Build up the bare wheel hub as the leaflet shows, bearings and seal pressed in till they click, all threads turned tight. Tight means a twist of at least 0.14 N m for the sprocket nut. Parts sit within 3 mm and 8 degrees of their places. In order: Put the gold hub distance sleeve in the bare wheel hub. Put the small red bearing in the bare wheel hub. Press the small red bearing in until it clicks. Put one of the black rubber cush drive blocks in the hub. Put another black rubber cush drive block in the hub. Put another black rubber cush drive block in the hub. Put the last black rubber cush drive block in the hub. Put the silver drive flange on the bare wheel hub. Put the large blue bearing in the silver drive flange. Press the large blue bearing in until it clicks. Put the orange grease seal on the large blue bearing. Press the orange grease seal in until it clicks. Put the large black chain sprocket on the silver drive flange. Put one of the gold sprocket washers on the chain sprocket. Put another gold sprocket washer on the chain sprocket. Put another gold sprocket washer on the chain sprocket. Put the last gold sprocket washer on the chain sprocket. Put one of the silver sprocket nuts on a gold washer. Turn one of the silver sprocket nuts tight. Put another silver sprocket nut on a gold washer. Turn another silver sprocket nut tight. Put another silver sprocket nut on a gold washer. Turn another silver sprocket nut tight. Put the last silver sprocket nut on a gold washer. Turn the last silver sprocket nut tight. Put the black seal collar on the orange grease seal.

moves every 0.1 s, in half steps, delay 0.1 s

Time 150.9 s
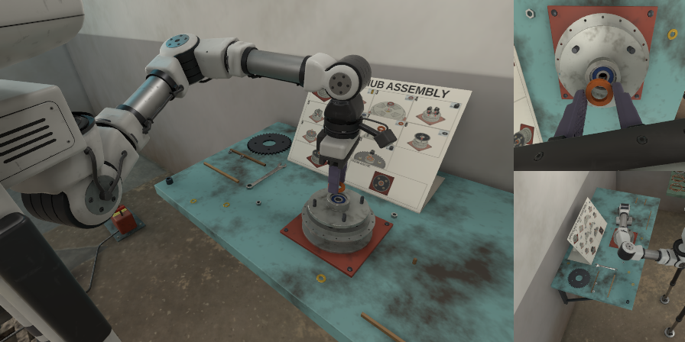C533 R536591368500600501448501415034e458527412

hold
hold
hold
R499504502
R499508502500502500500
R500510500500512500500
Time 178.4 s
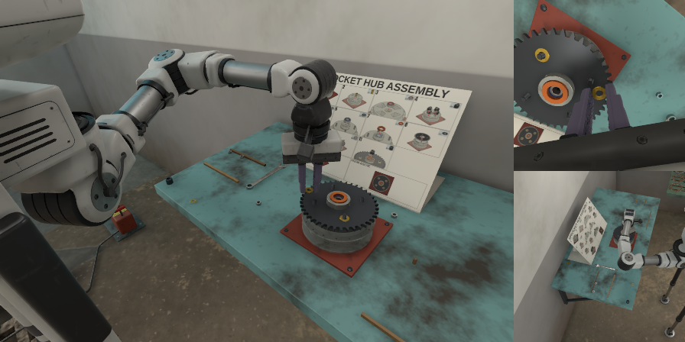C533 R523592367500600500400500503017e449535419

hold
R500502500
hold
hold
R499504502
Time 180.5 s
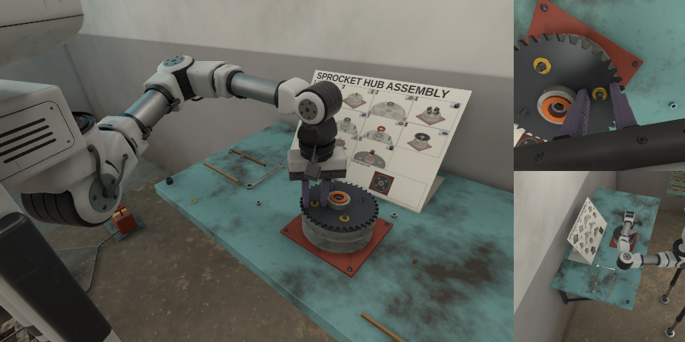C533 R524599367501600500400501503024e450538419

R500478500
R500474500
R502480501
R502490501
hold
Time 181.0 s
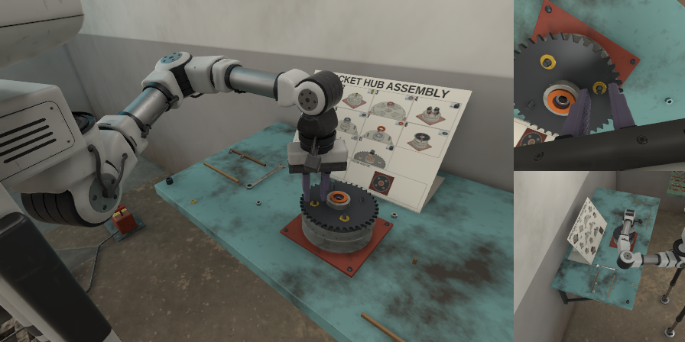C533 R524594367501600500400501503024e449536418

hold
R491480504500498500507
R476460510
R448458524500496500500
R419474536500494500500
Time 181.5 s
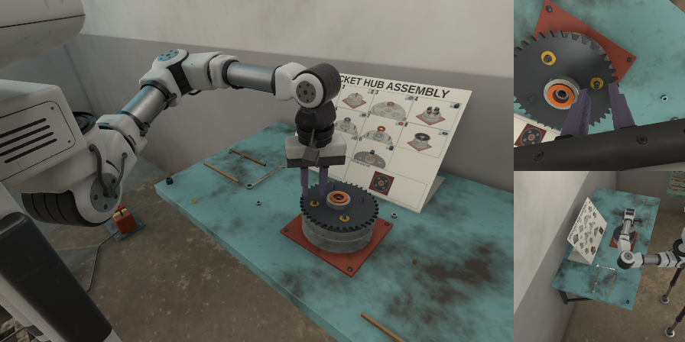C533 R521589368501600500400501502024e444533419

R404494544499492502500
R401508545499492502500
R401518545499492502500
R401524545500490500500
R401524545500490500500
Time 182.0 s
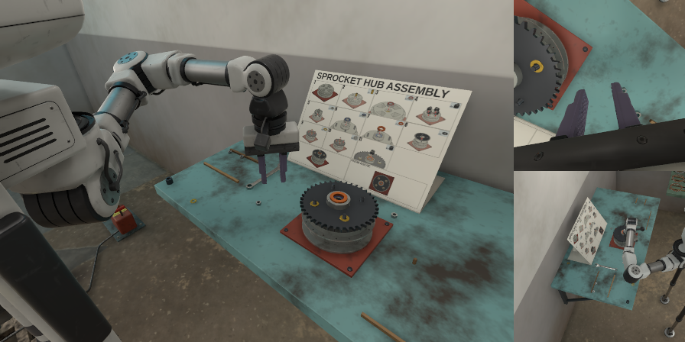C533 R497589379501600500400501495031e414536422

R402524543499490502500
R402524543499490502500e378538473
R402524543501490503500e376538465
R401524545502492501500e379536451
R402526543500492500500e381534438
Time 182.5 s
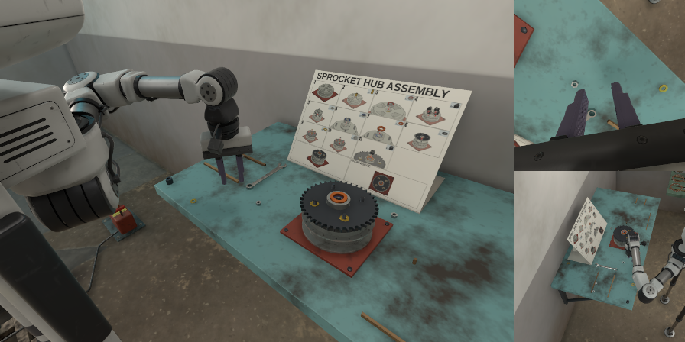C533 R472595391501600500401501486031e382545414

R404532544500492500500
R408538541499490502500
R414548538499492502500
R426558533502494501500
R449560523502496501500
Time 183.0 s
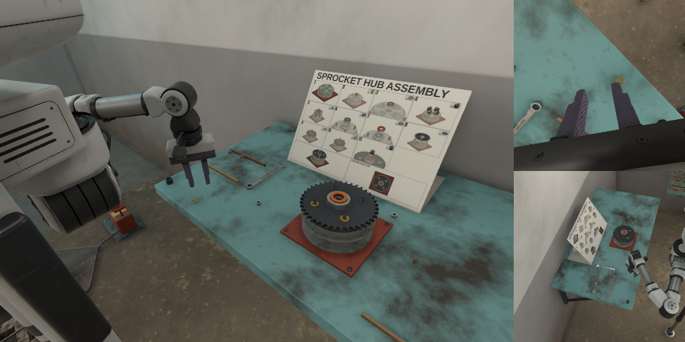C533 R448605401501600500402501479031e356555396

R474552511
R491532504500498500500
hold
hold
hold
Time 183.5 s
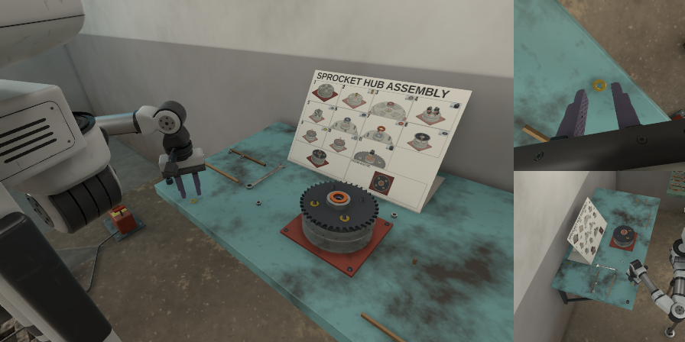C533 R443614403501600500403501477031e353559392

R501516503
R501532503
R499534502
R500524500
R500512500
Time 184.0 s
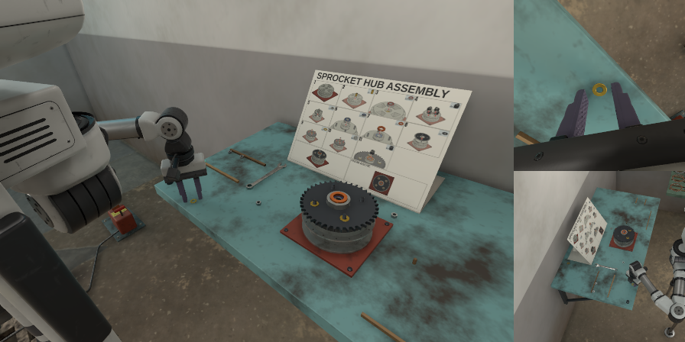C533 R443620404500600500403500477031e353562392

hold
hold
R500502500500500500469
hold
hold
hold
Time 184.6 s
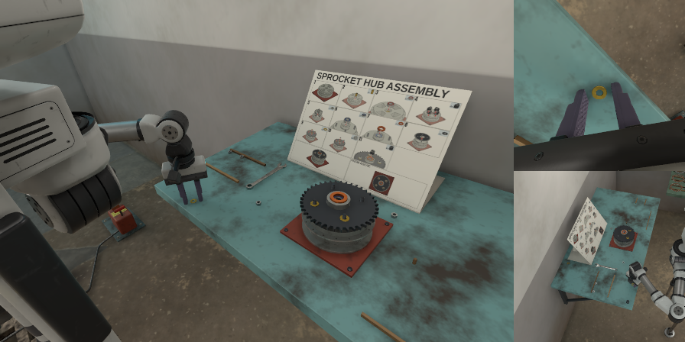C533 R443620404500600500403500477019e353562392

hold
hold
R500492500500498500500
R503472499500496500500
R518448496500490500500
R542432489500482500500
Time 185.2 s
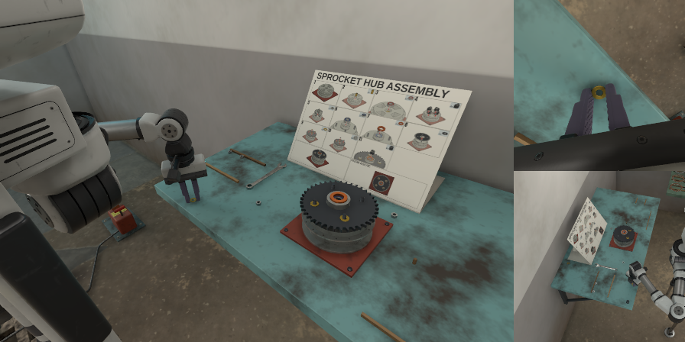C533 R443617404500600501403500475017e354559394

R568432484499472502500
R586442480500466500500
R596454477500464500500
R602462475500460500500
R605468474500458500500
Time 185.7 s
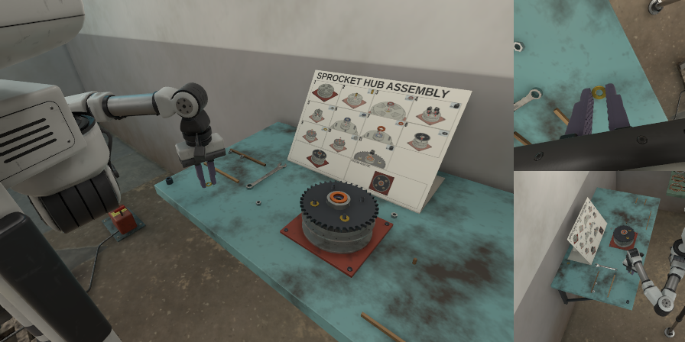C533 R463602399500600501413500451017e377548412

R605472473501456498500
R605472473499456497500
R605472474499454497500e617470531
R606472475501454498500
R605474474501454498500
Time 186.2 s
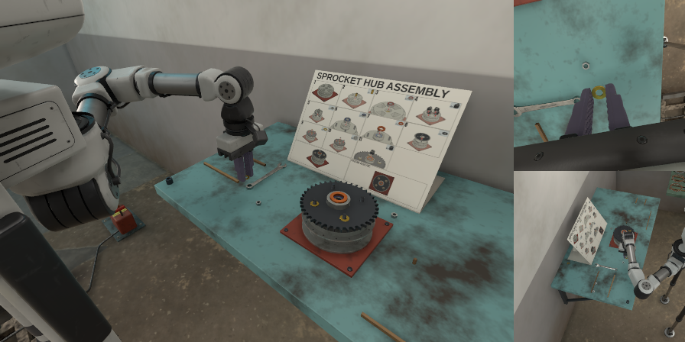C533 R490594392500600500439500421017e407538422

R605472474501454498500
R605472474500456500500
R606474475500458500500
R607480474501462498500
R605490474501464498500
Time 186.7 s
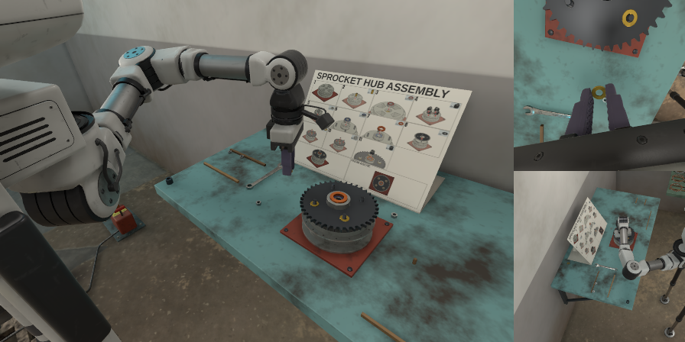C533 R517587385500600500473500404017e436530420

R602508475501466498500
R584526479501472498500
R551542489501482498500
R520540497501490498500
R504524500
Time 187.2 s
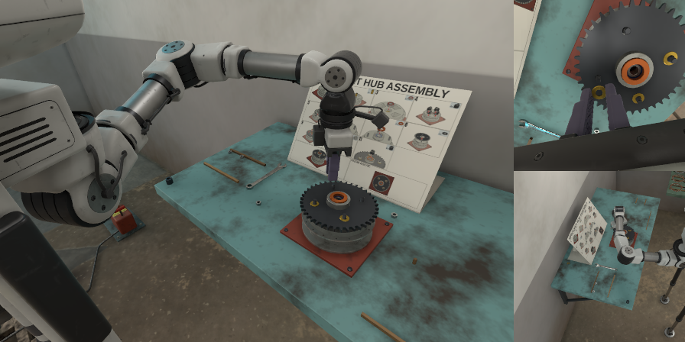C533 R536592380500600500496500400017e454531416

hold
hold
hold
R499504502
R500510500
R500512500
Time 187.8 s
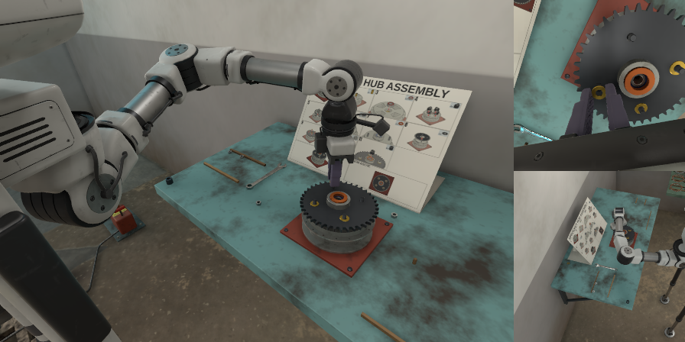C533 R537594380501600500497500400017e454532416

R500510500
R500508500
R500508500
R500512500
R499516502
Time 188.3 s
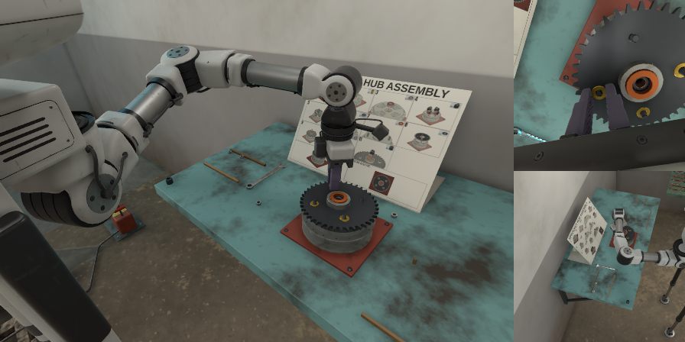C533 R537597380500600500497500400017e454533416

R497512501
R498506499
hold
hold
R500502500500500500510
R500502500500500500507
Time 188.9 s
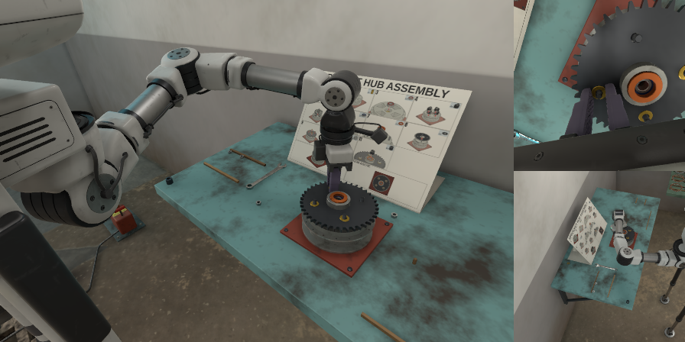C533 R536599380501600500497500400017e454534417

hold
hold
R500498500
R500488500
R500478500
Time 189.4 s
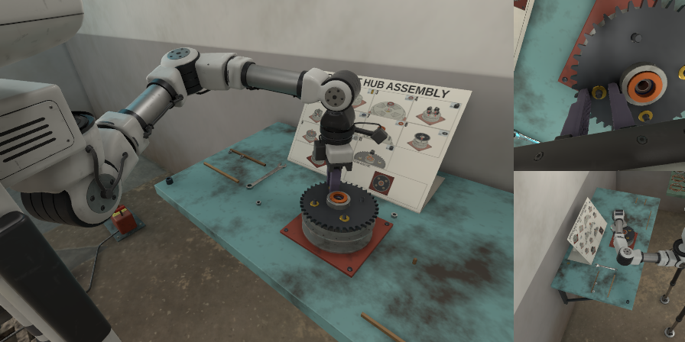C533 R536598380501600500497500400024e454534416

R500472500
R500478500
hold
R500498500
hold
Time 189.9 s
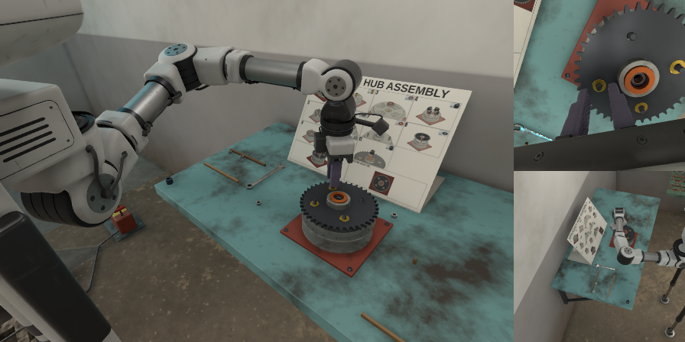C533 R536594380501600500497500400024e453531416

hold
R500482500
R500466500
R500456500
R500460500
R500474500
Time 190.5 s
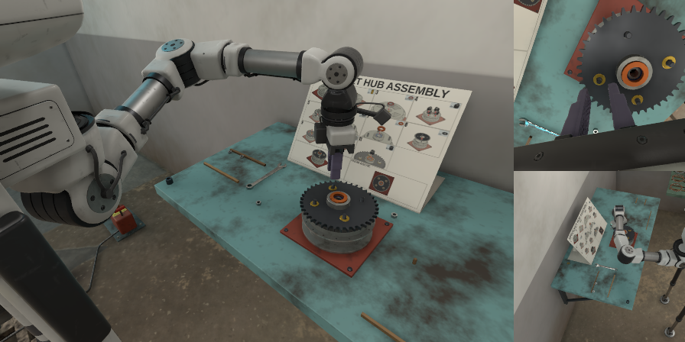C533 R536586380501600500497500400024e453528415

hold
hold
hold
B504499500
B516495500
B531490500
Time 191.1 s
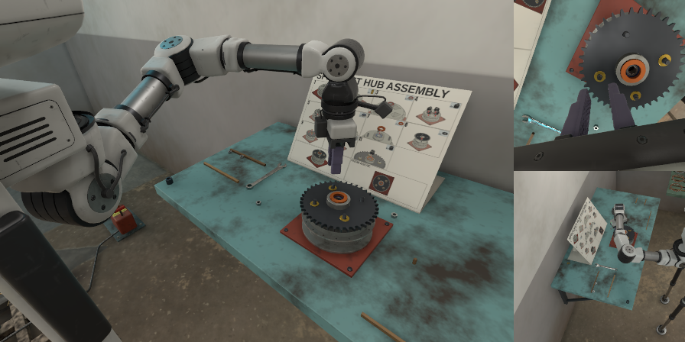C533 R537584381501600501497501400024e454527416

B541487500
B541487500
B531490500
hold
R499496497500500500500
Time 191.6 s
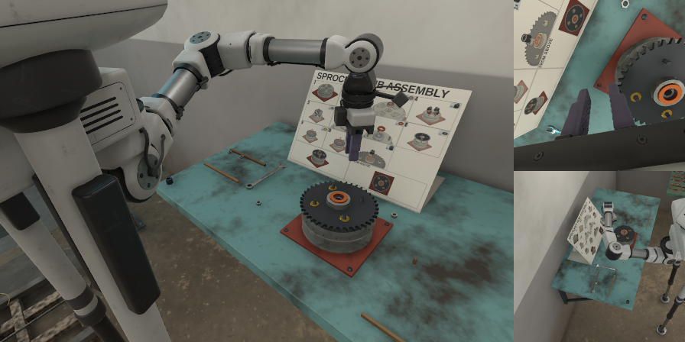C533 R551586394501600500497500400024e467527429

hold
hold
hold
hold
hold
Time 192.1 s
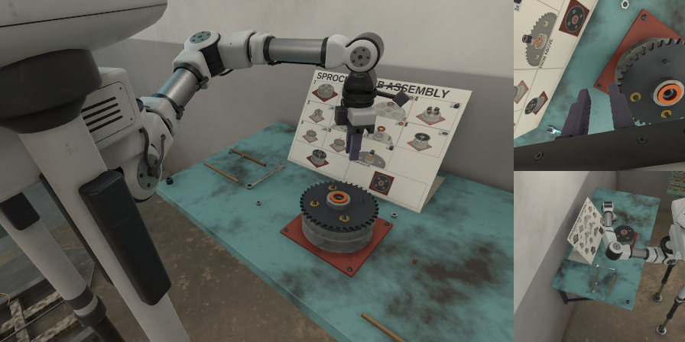C533 R550585393501600500497500400024e466528428

R482502517500488500507
R463504539499472497500
R442504562498444495500
R432504572498418492500e400496521
R432506577496400491500e396518524
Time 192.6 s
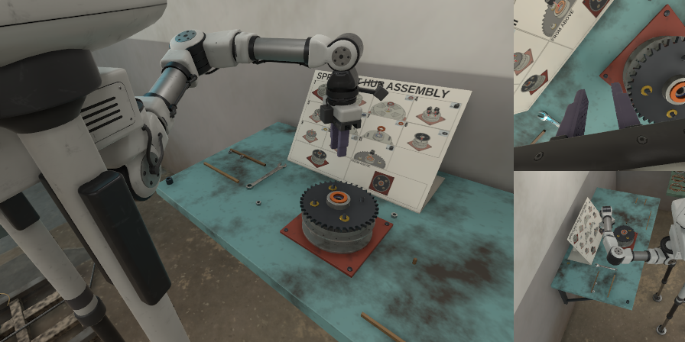C533 R540586404504600500533499405031e451526432

R437508575493396492500e402522518
R445508573493396492500
R450508571491396491500
R456508569490396493500
R459508571488396493500
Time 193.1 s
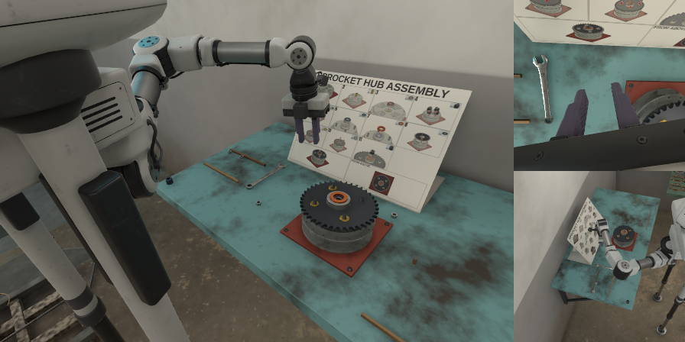C533 R526588423512599500594488469031e429528433

R465508574486396492500
R468510576484396491500
R472510578482396491500
R475512580481396492500e463504494
R478514583480396491500
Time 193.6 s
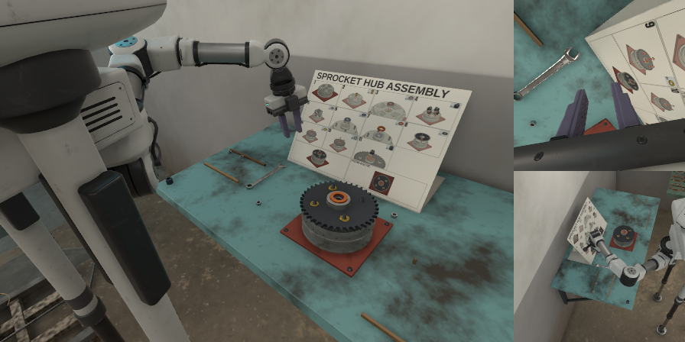C533 R518590442520598499581484557031e417527431

R481516590477398492500
R487518600477400492500
R496522605477406492500
R508530607482428495500
R525540602490456497500
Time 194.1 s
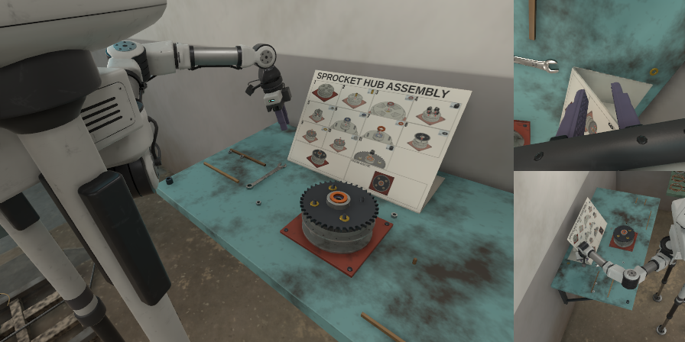C533 R516595467527596499512498599031e418531432

R548548587496480498500
R569554571
R586556551
R592556536
R582548521
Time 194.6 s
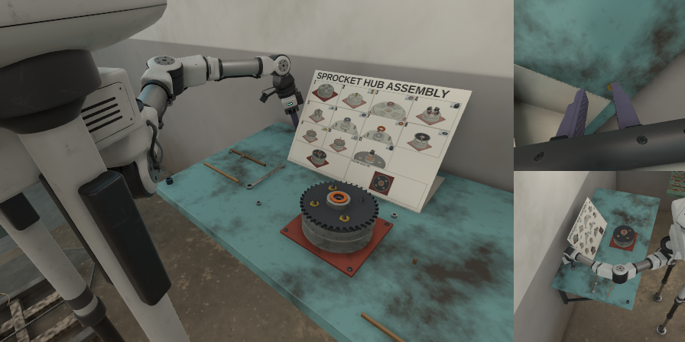C533 R533608484528596499502501600031e440543437

R562536515
R535520507
hold
R503500499
hold
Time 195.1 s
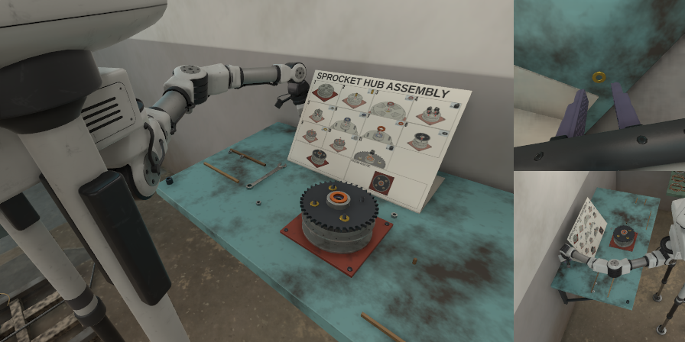C533 R541613486528596499503500600031e450547437

hold
R500500500
R499502502
R501516503
R502532505
R503534504
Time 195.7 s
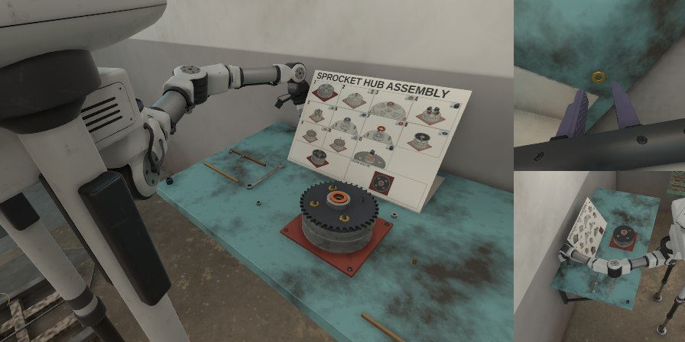C533 R541615486528596500503500600031e451549437

R502526501
hold
R500506500
R500506500499500502500
hold
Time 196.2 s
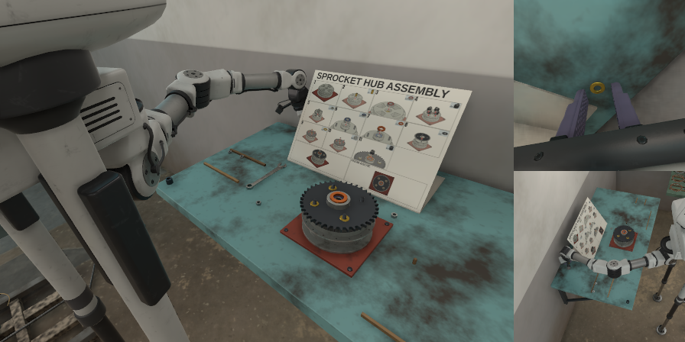C533 R542619487528596500503500600031e451551437

hold
R500506500500500500469
hold
hold
hold
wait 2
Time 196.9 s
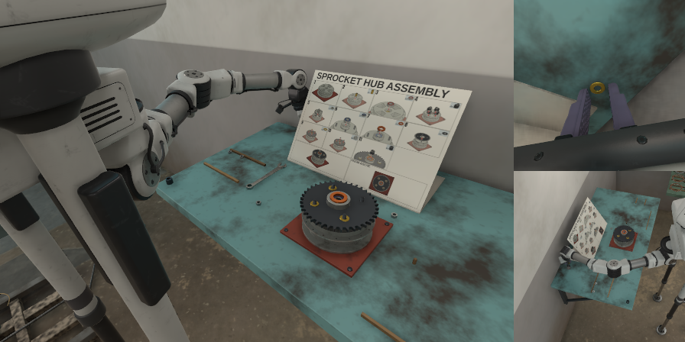C533 R542619487528596499503500600018e452551437

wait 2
R498494499
R492474498
R472450494
R441436484500504500500
R416434475501510503500
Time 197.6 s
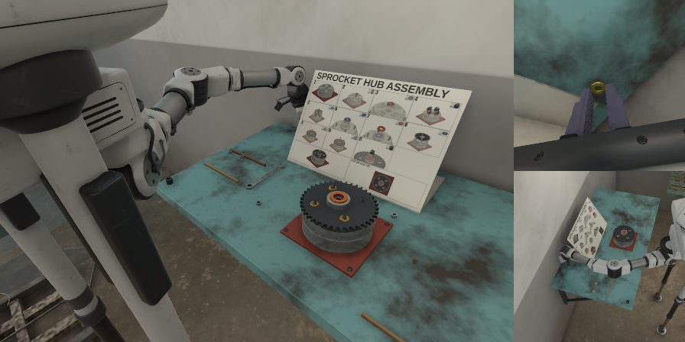C533 R538613486528596500503499600017e444545437

R404438467501520503500
R413442451500528504500
R427448429500532504500
R453456406501536507500
R474464393501540507500
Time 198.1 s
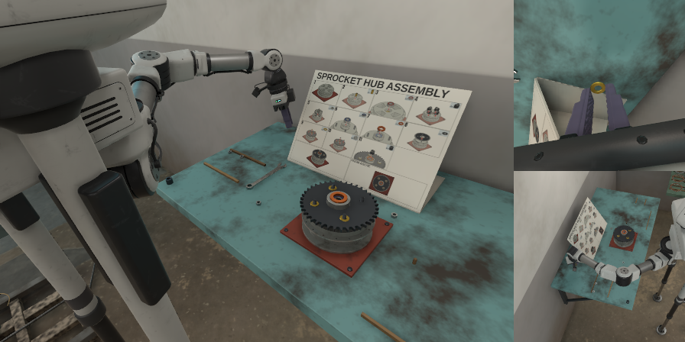C533 R517598473525597496523498597017e422533434

R494472385499542506500
R507480381500544504500
R516484381500546504500
R522486383498548504500
R527490383498548504500
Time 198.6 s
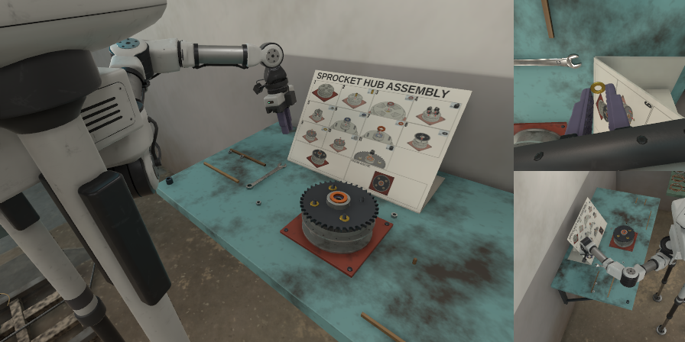C533 R517592445517598490557498582017e420527431

R533492384496548503500
R536492386497548501500
R537492388497546501500
R539494389496546500500
R544496389496546500500
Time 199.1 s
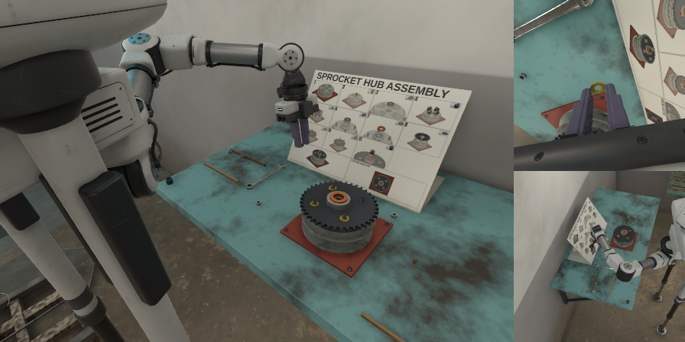C533 R526590415510598483586501552017e432526433

R549498392494544499500
R551500393494542499500
R552500394495538497500
R552500394495536497500e591518492
R551500396495534497500
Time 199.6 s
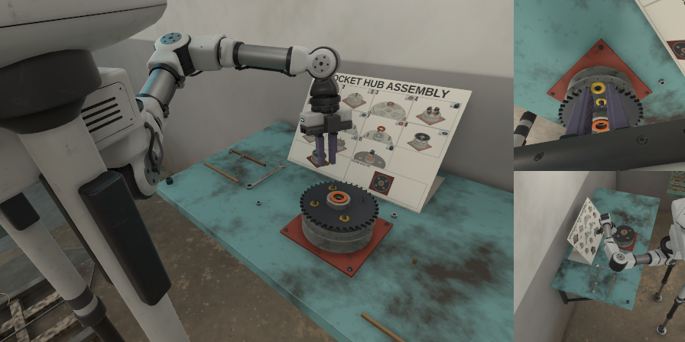C533 R538590388503597476599501517017e454528432

R553502397495530497500
R547510409495522497500
R533520434496512498500
R520520463
R509510484
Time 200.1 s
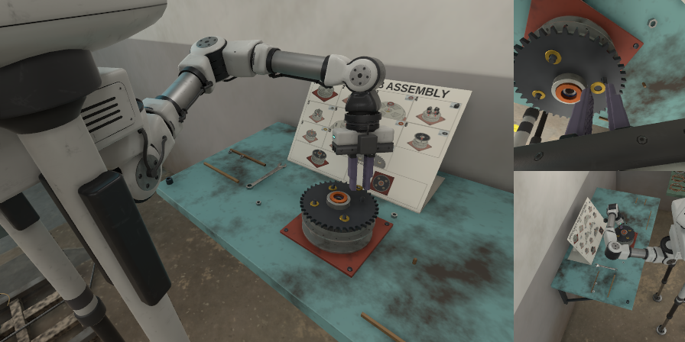C533 R549592366499596472600500497017e472531427

hold
hold
hold
R501506503
R501510503
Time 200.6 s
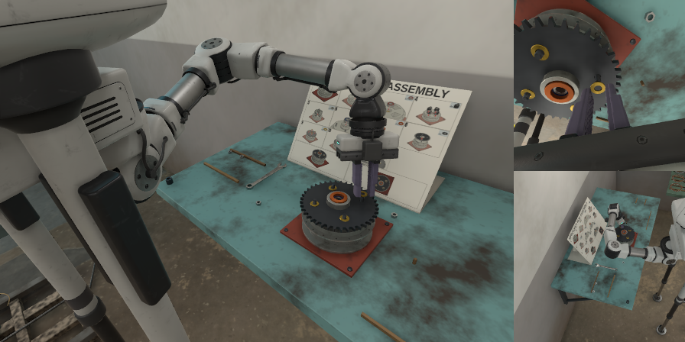C533 R550593365500596472600500497017e472532427

R501512503
R500510500
R500508500
R500508500
R499512502
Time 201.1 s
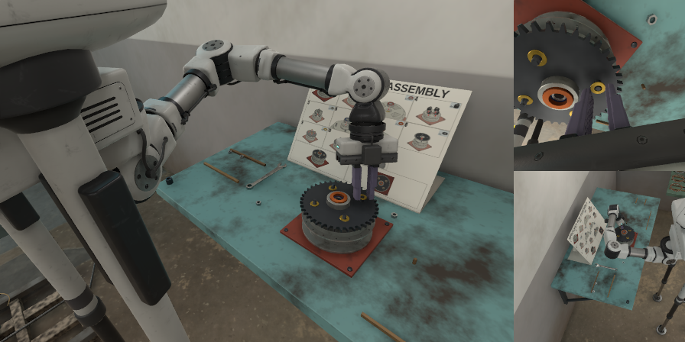C533 R550596365500596472600500497017e472533427

R499516502
R499514502
hold
hold
R499502502502500501510
R499502502502500501507
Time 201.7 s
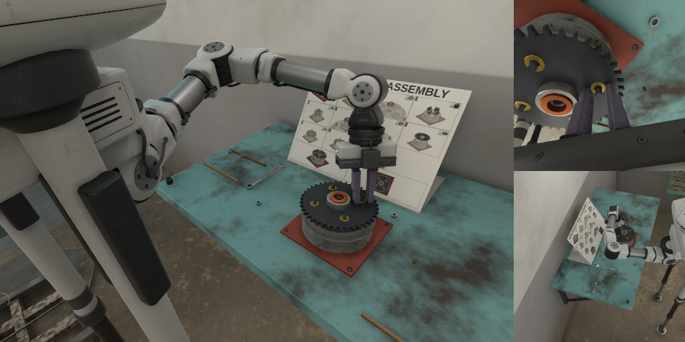C533 R550598366500596472600499497017e472534427

hold
hold
R502498501
R502488501
R501478498
